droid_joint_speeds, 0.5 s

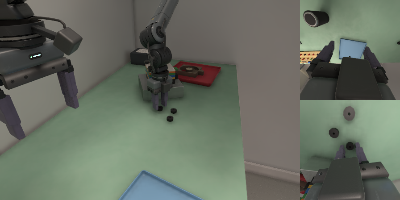R joints 66 16 -124 98 -52 -28 12, 290 -81 31, 0 0 -100, 38 92 0, 36. L joints -60 87 44 139 -80 -14 135, 251 390 269, 0 0 -100, 0 -100 0, 94. Torso joints 745. Base. Camera -56 527 453, 47 -73 -50, -84 -54 -2

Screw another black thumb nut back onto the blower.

[-0.03, -0.02, -0.04, -0.06, 0.07, 0.00, -0.04, 0.62, 0.00, 0.00, 0.00, 0.00, 0.00, 0.00, 0.00, 0.00, 0.000, 0.000, 0.000, 0.000]
